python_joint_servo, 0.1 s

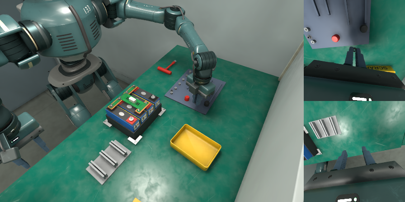R joints 100 75 -89 110 -84 99 -150, 400 -372 992, 0 0 -100, 8 -100 0, 46. L joints 84 27 -92 63 -93 84 -67, 586 189 859, 0 0 -100, 97 -23 0, 9. Torso joints 358. Base. Camera 791 -312 1425, -47 49 -73, 76 65 -4
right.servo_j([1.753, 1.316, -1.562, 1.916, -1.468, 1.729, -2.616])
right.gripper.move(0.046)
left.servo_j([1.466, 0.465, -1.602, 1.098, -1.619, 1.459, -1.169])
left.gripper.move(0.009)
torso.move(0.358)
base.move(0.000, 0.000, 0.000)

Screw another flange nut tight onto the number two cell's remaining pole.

right.servo_j([1.754, 1.316, -1.561, 1.916, -1.466, 1.732, -2.616])
left.servo_j([1.486, 0.471, -1.602, 1.158, -1.604, 1.478, -0.820])
left.gripper.move(0.000)
torso.move(0.357)
